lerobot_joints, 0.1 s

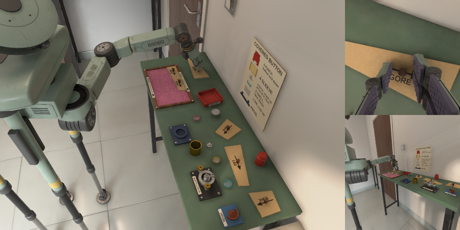R joints -88 94 79 79 100 78 -29, 708 502 882, 36 26 -90, 59 -81 0, 32. Torso joints 582. Base. Camera 591 -670 1740, -1 68 -73, 100 2 1
{"j1.pos": -87.6, "j2.pos": 94.0, "j3.pos": 79.3, "j4.pos": 79.3, "j5.pos": 100.2, "j6.pos": 78.2, "j7.pos": -28.7, "grip.pos": 26, "t1.pos": 582.5, "forward.pos": 0.0, "left.pos": 0.0, "turn_left.pos": 0.0}

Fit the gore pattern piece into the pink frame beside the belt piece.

{"j1.pos": -87.6, "j2.pos": 94.0, "j3.pos": 79.3, "j4.pos": 79.3, "j5.pos": 100.2, "j6.pos": 78.2, "j7.pos": -28.7, "grip.pos": 0, "t1.pos": 582.5, "forward.pos": 0.0, "left.pos": 0.0, "turn_left.pos": 0.0}
